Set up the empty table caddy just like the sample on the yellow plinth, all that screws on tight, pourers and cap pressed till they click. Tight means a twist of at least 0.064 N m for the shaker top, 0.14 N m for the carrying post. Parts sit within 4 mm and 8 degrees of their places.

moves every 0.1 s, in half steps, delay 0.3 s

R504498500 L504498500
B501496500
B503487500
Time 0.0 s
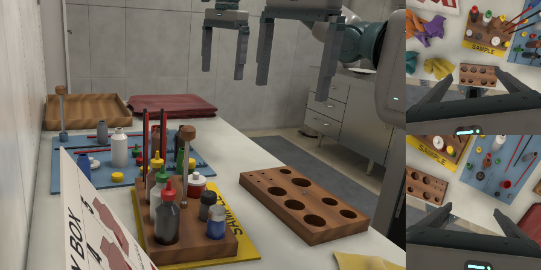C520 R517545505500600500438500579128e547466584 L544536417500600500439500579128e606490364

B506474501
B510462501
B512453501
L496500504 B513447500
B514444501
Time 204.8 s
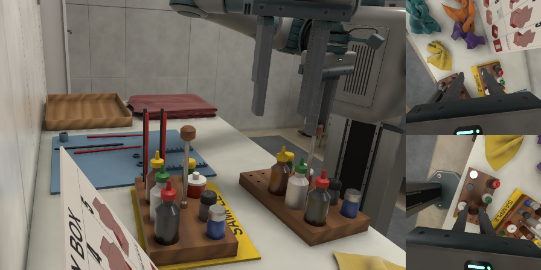C520 R568562439500600500413500451029e496491483 L530535375500600500401500486057e615466369

R500504502500652500500
R500504502500652502500
R500504502500652502500
R500504502500652502500e515456508
R500504502500652502500
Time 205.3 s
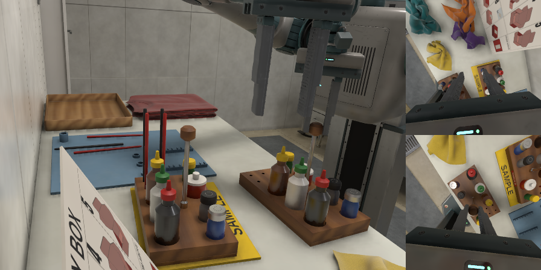C520 R568562439500600500412500548029e498482485 L530535375500600500401500486057e615466369

R500504502500652502500
R502504502500652502500e521448509
R500504502498650502500
R500504502498650502500
R500502502498652500500e529446510
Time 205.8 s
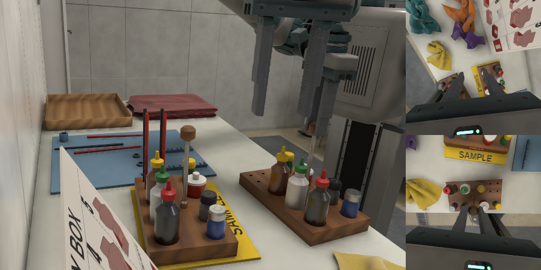C520 R568562439500600500499500600029e502473487 L530535375500600500401500486057e615466369

R500502502500652500500
R500502502500652500500
R500502502500652502500e547438508
R500502502500652502500
R500502502500652502500
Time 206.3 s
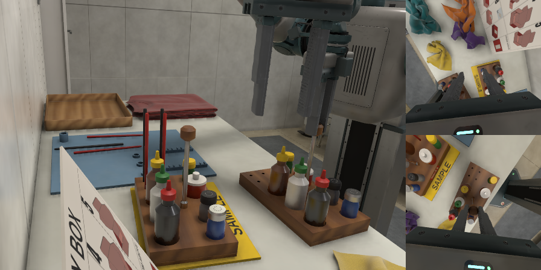C520 R568562439501600500586499551029e508461489 L530535375500600500401500486057e615466369

R500500504500652502500
R500500504500652502500e570434508
R500498504500652502500
R500498504500652502500
R500498502500638502500
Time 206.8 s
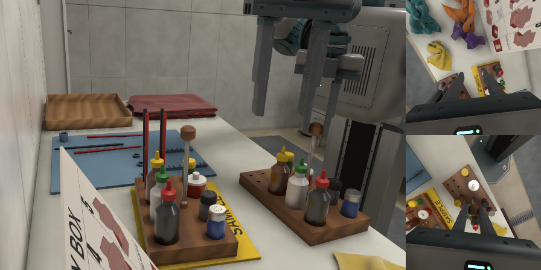C520 R568563439501600500587500450030e519448490 L530535374500600500401500486057e615466369

R500498504500614502500
R500498502500578502500
R500498502500544502500
hold
R500498502500508500500
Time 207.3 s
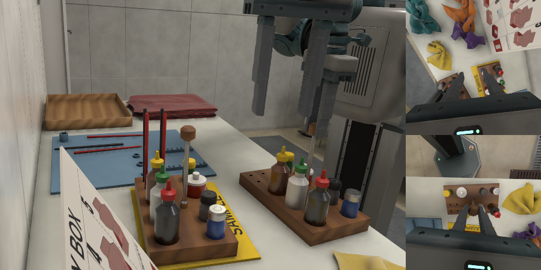C520 R568563439500600500510500401030e534437492 L530535375500600500401500486057e615466369

hold
hold
R500498502500500500515
R500498502500500500512
hold
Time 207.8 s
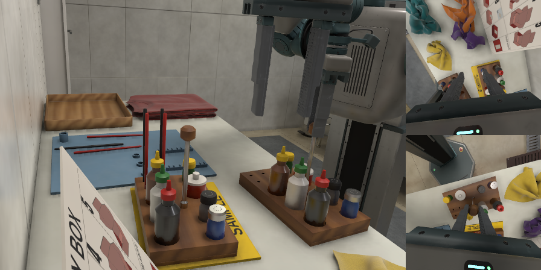C520 R567563439500600500497500400029e536436492 L530535375500600500401500486057e615466369

R502498504
R502494504
R502478504
R500458504
R495434505500498500500
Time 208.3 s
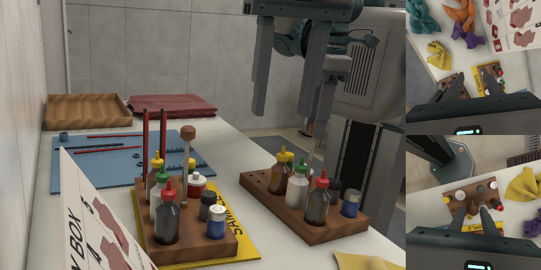C520 R567563439500600500497500400041e536436492 L530535375500600500401500486057e615466369

R486420512500492500500
R467432524500476502500
R443456541500458504481
R410488560499436508500
R384510577497420510500
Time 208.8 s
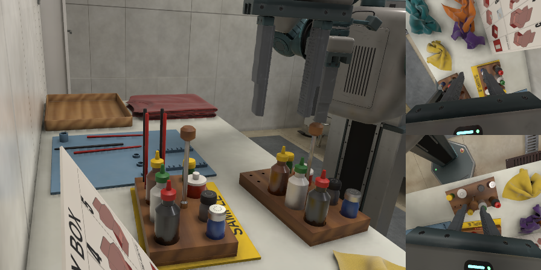C520 R566551440500600500501500400041e533433500 L530535375500600500401500486057e615466369

R369528585497408512500
R362538590495404511500
R362544590493402509500
R365544589493402509500e373576638
R367546589491402509500e381588653
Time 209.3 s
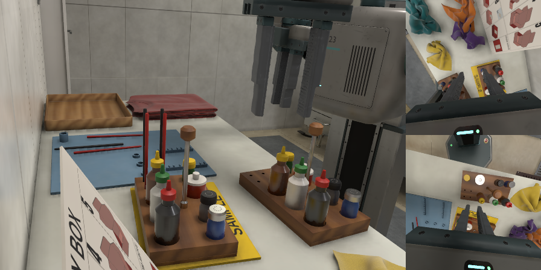C520 R543553454494600496553500415022e511437518 L530535375500600500401500486057e615466369

R369546587491404509500e393598667
R373544585489406507500e406610676
R377542584489408505500
R384540581490410503500e434646679
R386542579490412501500e447672673
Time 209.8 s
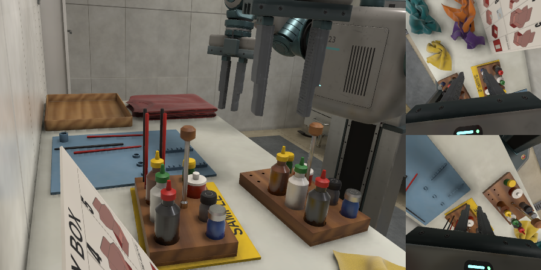C520 R516562471496599485595499468022e487455550 L530535375500600500401500486057e615466369

R388540577490414501500e463686655
R390540577490416499500e484672635
R392538578492418499500e497652608
R394536578492418497500e506618583
R396536578492418497500e508584553
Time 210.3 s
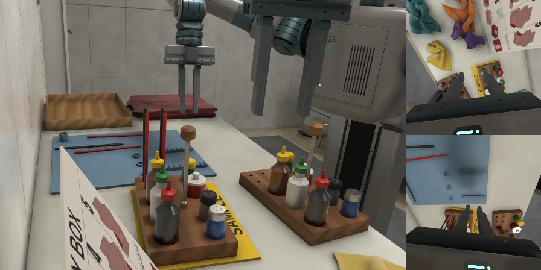C520 R490571489509597478594499535022e477488585 L529535375500600500401500486057e615466369

R396536580493416495500e506550531
R394538580493414493500
R391538584493412493500
R387540587493410491500
R382540591495408491500
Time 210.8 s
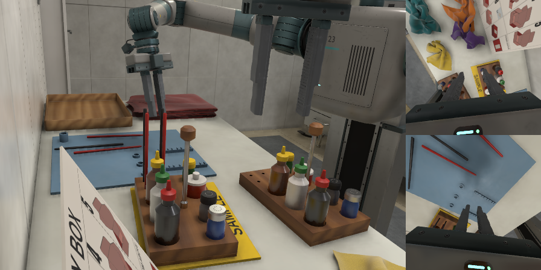C520 R470578503523596482564499577022e479506597 L530535375500600500401500486057e615466369

R376540592497404490500e469518424
R378542590499406492500e465518409
R390544581501414492500e469518406
R414544566503432494500
R442544545502454498500
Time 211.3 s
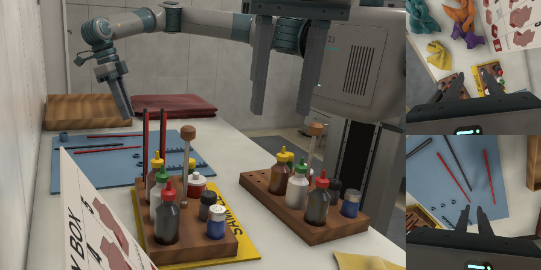C520 R445587522538593498505501600022e474511588 L529535375500600499401500486057e615466369

R469538526502472500500
R487524510
hold
hold
hold
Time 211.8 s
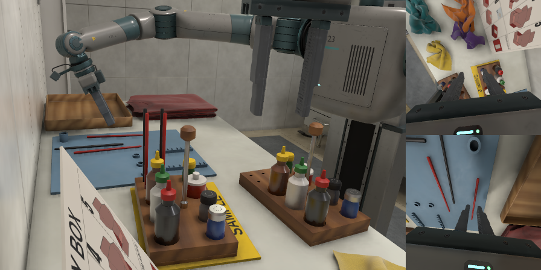C520 R433596531540591510472501596022e471515577 L529535375500600500401500486057e615466369

hold
hold
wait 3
R504496497
hold
hold
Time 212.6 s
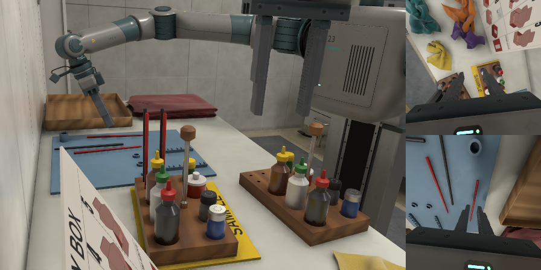C520 R432596531539591511472500596022e471515577 L530535375500600500401500486057e615466369

hold
R504508500
R504522500
R504536500500498500500
R504542500
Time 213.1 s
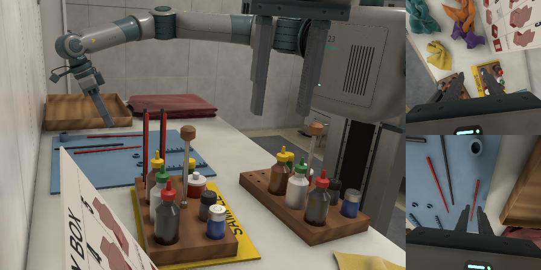C520 R432596531539592511472500596022e471515577 L530535375500600500401500486057e615466369

R502542500
R504536500
R504522500
R504510500
hold
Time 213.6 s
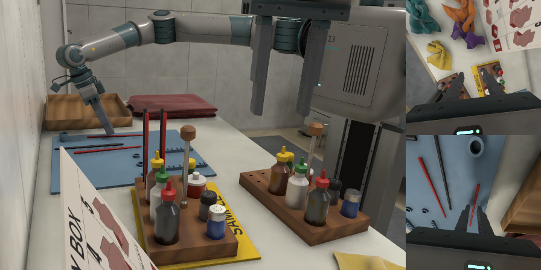C520 R433605531539591512471500596022e470519575 L529535375500600500401500486057e615466369

R502498500500500502478
hold
hold
hold
hold
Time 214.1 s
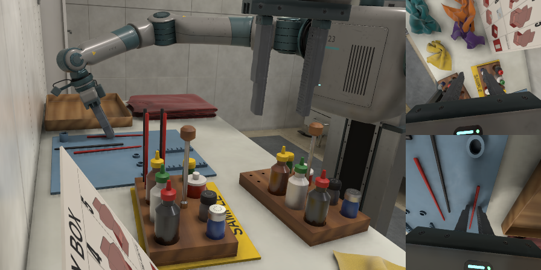C520 R433606531538592512471500596006e470520575 L530535375500600500401500486057e615466369

hold
R502480498
R504460498500502500500
R511432493500508504500
R522416485499520508500e508458533 Le494504501
R544414467498542518500e520454567
R566424450497564526500e530454586
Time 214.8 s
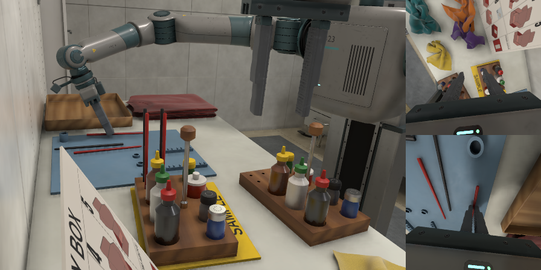C520 R433602531538592511472500596006e471518577 L529535375500600500401500486057e615466369

R582436439498578532500
R588444436502584534500
R588450436506586535500
R586454438510586535500
R586458442512584534500
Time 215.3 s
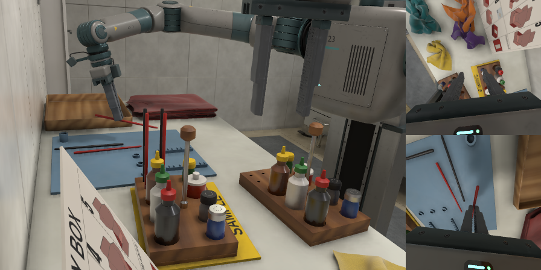C520 R444587522522598499513499599006e477509593 L530535375500600500401500486057e615466369

R587460444519584530500
R589460446521584529500e475454420
R591460448527586527500e469444390
R597458449531590524500e469438359
R605456448536596520500e474434334
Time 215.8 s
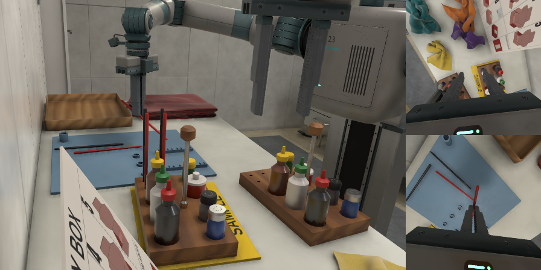C520 R462579510498600503567499575006e476502591 L530535375500600500401500486057e615466369

R613452445542602517500e482434313
R624448442547606512500e493442304
R632446439550608506500e507450309
R637446436549608498500e514466332
R641444432548610490500e519480361
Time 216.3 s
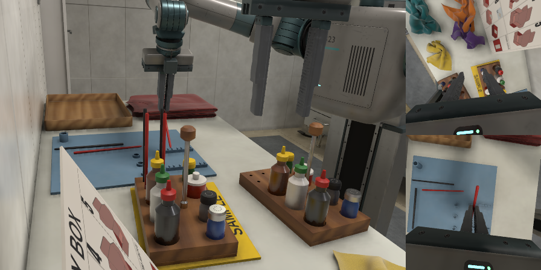C520 R483570499496595532599499516006e472489559 L530535375500600500401500486057e615466369

R643444429546610483500e517492391
R644444423543610475500
R645444419538610468500
R643448412531612461500
R642456410525612459500e485534524
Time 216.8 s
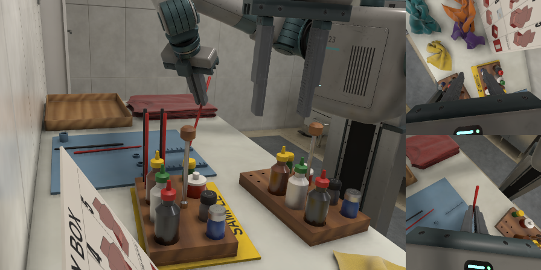C520 R511559485536578551582500443006e475484532 L530535375500600500401500486057e615466369

R632474409519608456500e478546548
R622496410513602455500e475560559
R603534418507590459500
R583564429502578466500
R556576450499556476500
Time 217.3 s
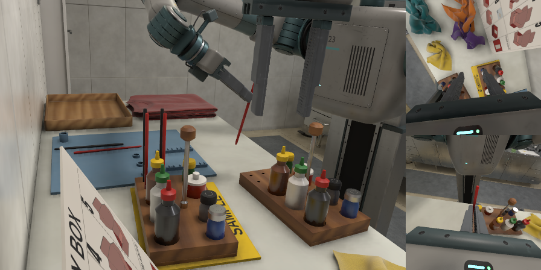C520 R539553467582554518522500402006e472490535 L530535375500600500401500486057e615466369

R534570472498536486500
R516548488
hold
hold
hold
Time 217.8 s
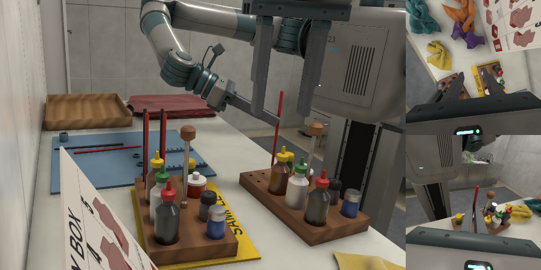C520 R551565457591539486485501401006e469505542 L530535375500600500401500486057e615466369

hold
hold
hold
hold
R500500502
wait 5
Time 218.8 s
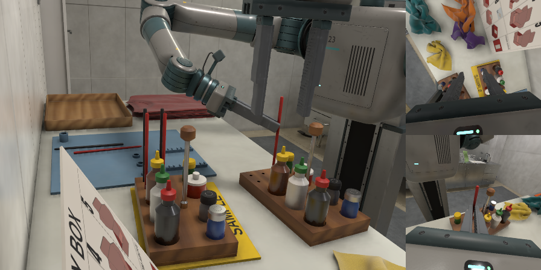C520 R551567457591539485484500401006e469506542 L530535375500600500401500486057e615466369

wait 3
R502506502
R502514502
R502520502
R502524500
R502524500
R502526500
R504526500
R504524500
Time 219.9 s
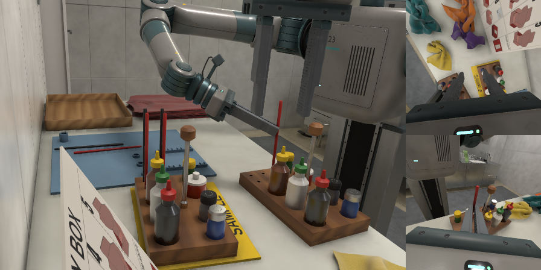C520 R551570457591539485484500401006e468509541 L530535375500600500401500486057e615466369

R504524500
R504522500
hold
hold
hold
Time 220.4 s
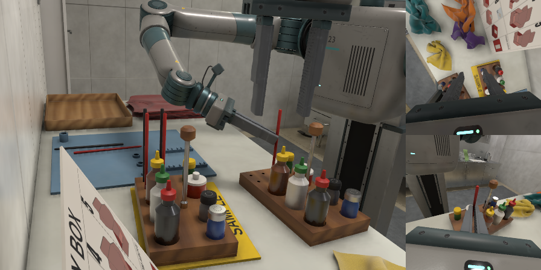C520 R551575457591539485484500401006e468512540 L530535375500600500401500486057e615466369

R502504500500500502514
R502504500500500502504
hold
hold
hold
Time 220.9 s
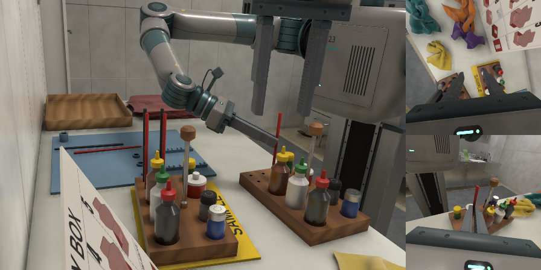C520 R551577457591539485484500401020e468513540 L530535375500600500401500486057e615466369

hold
R502498502500500500514
hold
hold
hold
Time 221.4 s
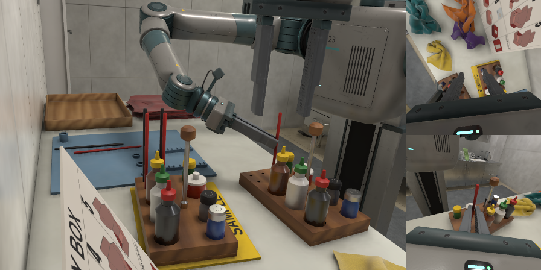C520 R551577456591539485484500401010e468513540 L530535375500600500401500486057e615466369

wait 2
R502496500
R502482500
R502458500
R502418500
R502384502e506426515
R500366504
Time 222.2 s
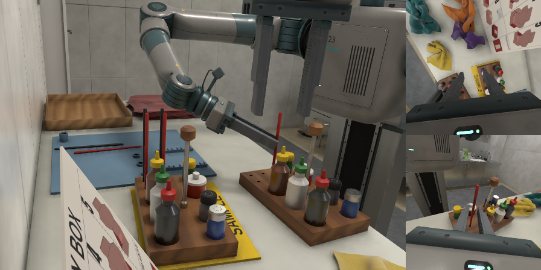C520 R551576456591539485484500401024e468512541 L530535375500600500401500486057e615466369

R497368506500500502500
R484400512501498508500
R467440522502494516500
R433490538504490531500
R403528555507486545500
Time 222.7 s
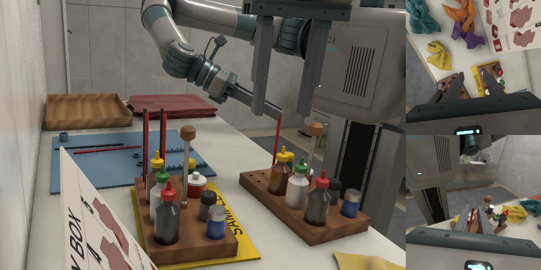C520 R551553457590540485483500401024e470496545 L530535375500600500401500486057e615466369

R375552568507484557500
R360566576506480565500e519434528
R349570581504478569500e516448534
R343570582503478573500e511468542
R339570581501480573500e506490551
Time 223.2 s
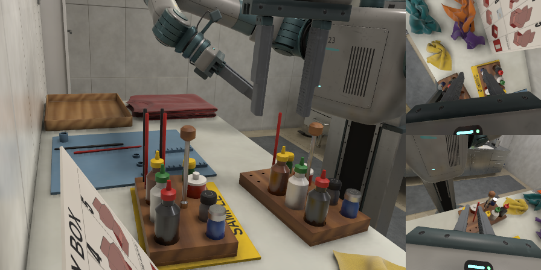C520 R534554466578563493491500400024e473483552 L530535375500600500401500486057e615466369

R337568581499480574500e503504557
R337566579497478574500e498524566
R338562577495478574500e499530572
R338560575493480574500e498548580
R336558573491480573500e502554587
